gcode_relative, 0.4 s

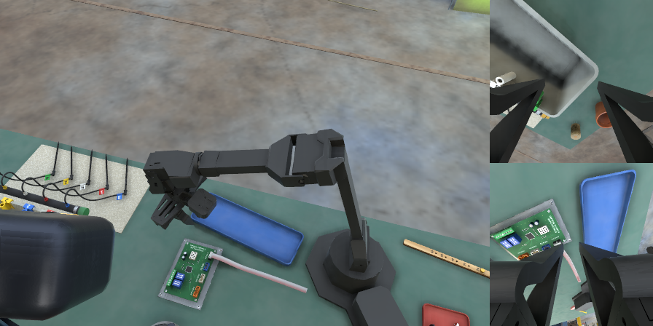R 240 -125 117, -10 -27 -96, 63 -76 15, 19. L 395 469 199, -1 -3 -100, -3 100 -3, 66. Camera -248 -122 879, 62 -17 -76, -27 -96 -1

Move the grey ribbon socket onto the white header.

T1 G91 G1 X-17.4 Y13.8 Z-20.1 A0.8 B4.0 C15.1 S19.6
